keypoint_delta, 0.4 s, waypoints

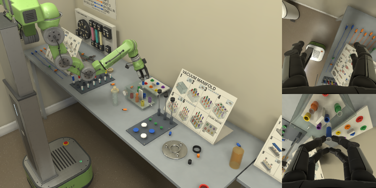R 30 1030 1651, 40 92 -2, 4 0 100, 10, tips 18 -13 146, 18 13 146, -18 6 144, -18 -6 144. L -998 919 2190, 0 100 -1, 54 0 84, 126, tips 18 74 147, 18 -74 147, -18 -74 147, -18 74 147. Base. Camera 1204, 0 58 82, 100 0 0

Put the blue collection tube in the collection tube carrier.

R506538494503499509502499490t500511495i500483493m500492496r500508496 L500500500 B500500500
